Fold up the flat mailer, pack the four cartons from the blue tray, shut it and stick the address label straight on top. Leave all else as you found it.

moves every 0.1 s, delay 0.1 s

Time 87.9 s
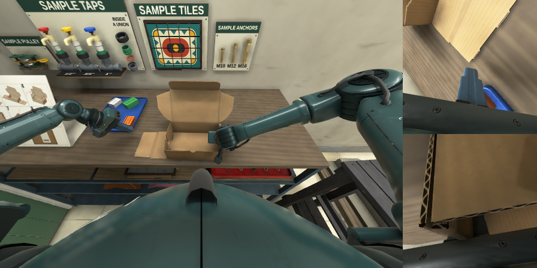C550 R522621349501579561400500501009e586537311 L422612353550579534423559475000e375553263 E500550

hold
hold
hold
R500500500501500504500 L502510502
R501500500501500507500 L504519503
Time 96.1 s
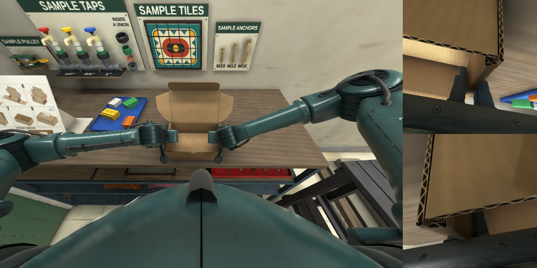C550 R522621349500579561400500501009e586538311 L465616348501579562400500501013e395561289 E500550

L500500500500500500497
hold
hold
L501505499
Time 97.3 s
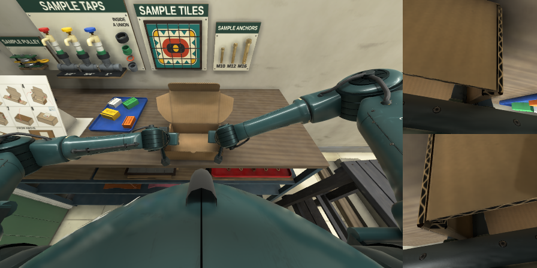C550 R522621349501580560400500501009e586537311 L465620348500578562400500501010e396564289 E500550

hold
hold
hold
hold
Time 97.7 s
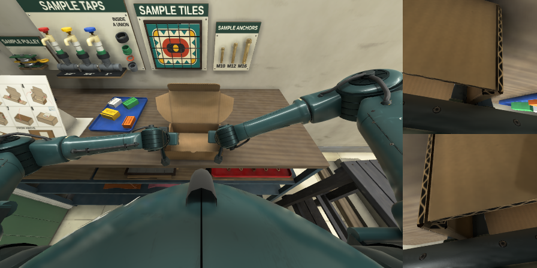C550 R522621350501579561400500501009e586538311 L465620348500578563400500500009e396564289 E500550

L500500500500500500500
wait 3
R500501500501500500513 L500500500500500500513
R500502500501500500519 L500500500500500500519
hold
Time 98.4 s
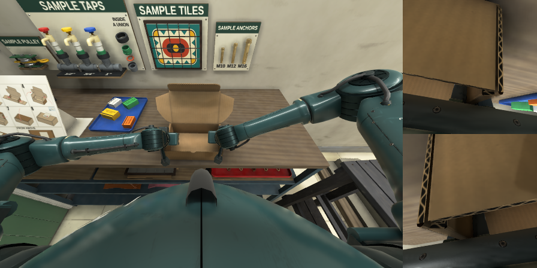C550 R522621350500579561400500501014e586538311 L465620348500578563400500500014e396564289 E500550

hold
hold
R501500498 L500499499
R500490490 L500491492499501500500
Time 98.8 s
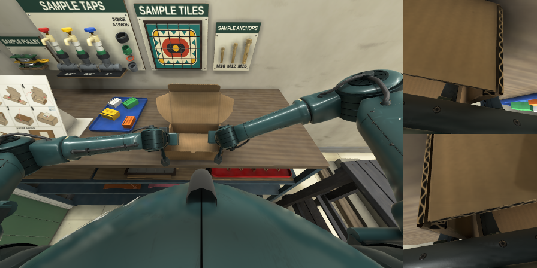C550 R522621350500579561400500501028e586538311 L465620348500578563400500500028e396564289 E500550

R501477481 L500480483
R502464474500499500500 L497465477499499499500
R508459472498498500508 L491456476498495498506
R521462479494495501500 L474454487495487496500e482475492
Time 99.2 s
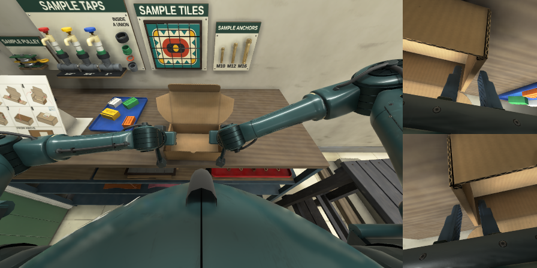C550 R523610341499579561400500500028e589533310 L465609340501579562400501500028e393561287 E500550

R535468488489491502511 L456459499492479493510e477472485
R544473496486489503500 L441472502489472491500e471475474
R547477500485488503508 L433487498488469490507e471481466
R547479501486488504500 L430500497488468490500e474485463
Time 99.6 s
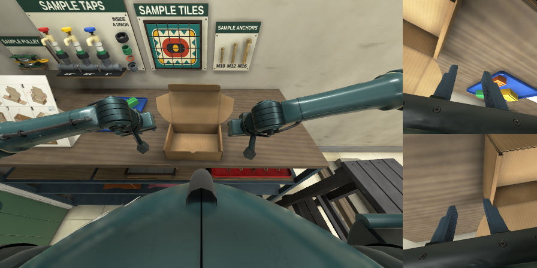C550 R538597336490588547401496487047e608520297 L445594338492586550406510467045e383551281 E500550

R544480502487488504504 L431508498488468489507
R537483501489490503500 L433513501488468490500
R527488501491492502500 L434516504488468490507
R514494500 L435517506488468490500
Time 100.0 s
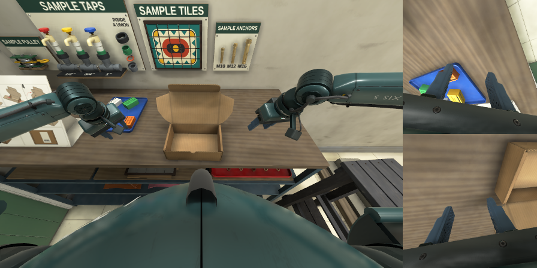C550 R555589337479593529404487474055e624518279 L416598337487595529433513427059e374546266 E500550

R505498500498498500500 L436515506489468490505
L439514505489470491500
L444513505490473491504
L454511504492478493500
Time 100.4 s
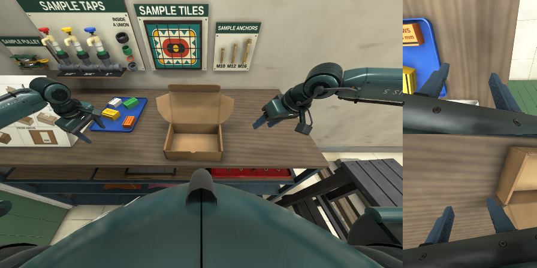C550 R557587337478594526405485472055e626519276 L390604339494599508474506404070e373545263 E500550

L466508503494483495500e503500507
L482504502497491498500
L494501501499497500500
hold
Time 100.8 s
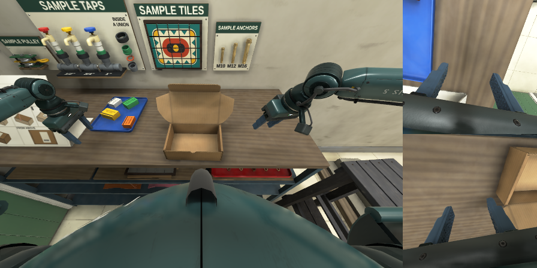C550 R557587337478594526405486472055e626518276 L378607340500600500495500400071e374546265 E500550

hold
B501502498
B502506493
B504512486
B506519479
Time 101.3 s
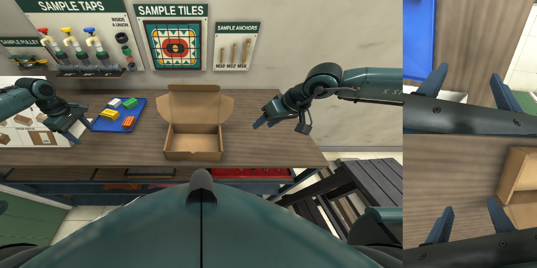C550 R557587337478594526405485472055e625518276 L378607340500600500495500400071e374546266 E500550

B508525472
B510530467
B512533463
B512534461
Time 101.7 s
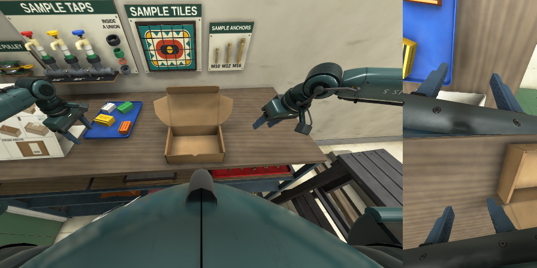C550 R557587337478594526405486472055e626518276 L378607340500600500495500400071e374546266 E500550

B512534460
L500500500 B512534461
B511532464
B510528468
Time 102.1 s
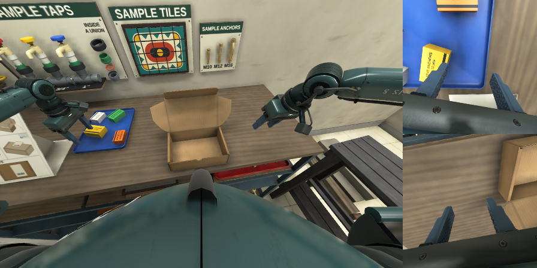C550 R557587337478594526405486472055e626519276 L378607340500600500495500400071e374546266 E500550

B508523474
B506517480
B503511487
hold
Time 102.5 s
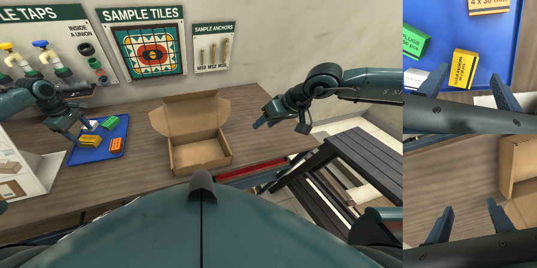C550 R557587337478594526405486472055e626518276 L378607340500600500495500400071e375546266 E500550

hold
hold
hold
hold
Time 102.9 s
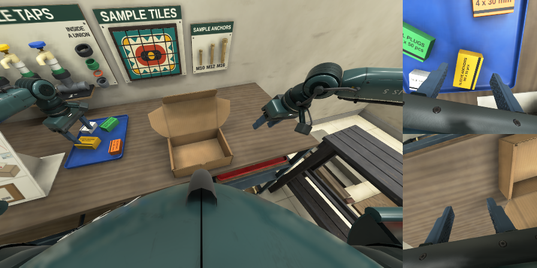C550 R557588337478594526405486472055e626518276 L378607340500600500495500400071e374546266 E500550

L491508501500499500503
L482517502500499500504
L483525502500499500500
L490528501500499500496
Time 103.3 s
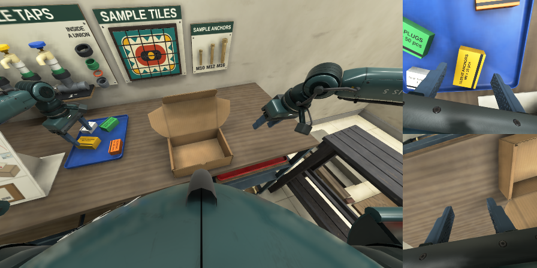C550 R557587337478594526405486472055e626518276 L374610341500600500496500400075e375547266 E500550

L496524500
L498516500500500500496
L500509500500500500496
L501505501500500500496
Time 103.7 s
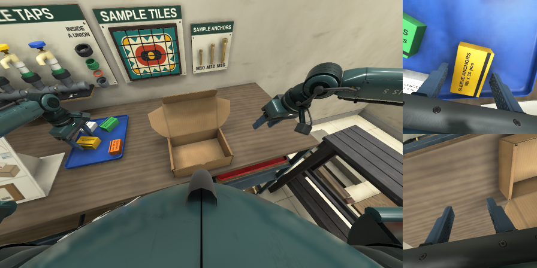C550 R557587337478594526405486472055e626518276 L372620341500600500497500400069e376550267 E500550

L501503500500500500496
L500503500500500500496
L500502500500500500496
L500501500500500500496
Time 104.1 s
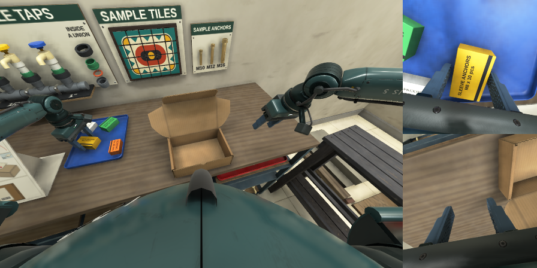C550 R557587337478594526405486472055e626518276 L372622341500600500497500400061e376551268 E500550

L500500500500500500496
L500500500500500500496
L500500500500500500496
L500500500500500500496
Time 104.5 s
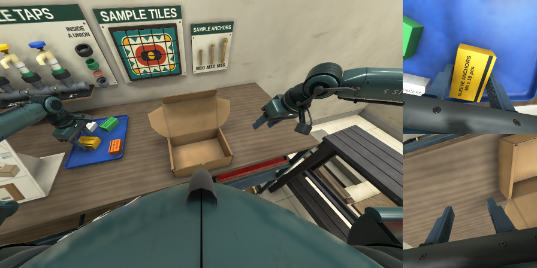C550 R557587337478594526405486472055e626518276 L372622341500600500497500400053e376551268 E500550

L500500500500500500496
hold
L500497500500500500496
L500484500500500500505
L501468499
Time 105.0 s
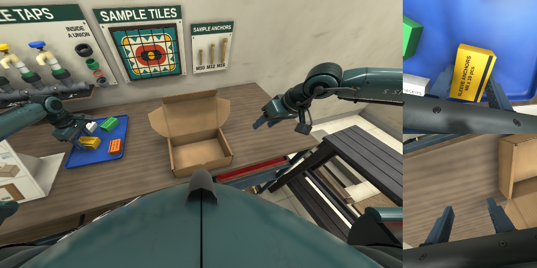C550 R557588337478594526405486472055e626518276 L372621341500600500497500400050e376551268 E500550

L507456489501501500500
L515453476500502500500
L524463460500504500500
L532478449500505499500
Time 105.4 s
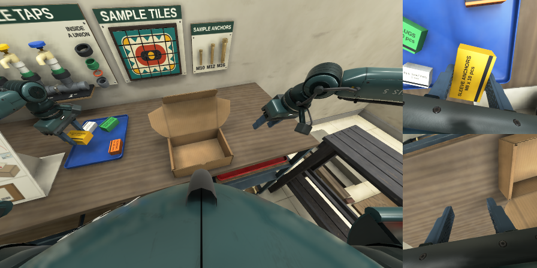C550 R557587337478594526405486472055e626518276 L376604334499600501495501400050e373545261 E500550

L536487442499506499500
L535487443499506499500
L532488448499506499500
L527488455499506499500
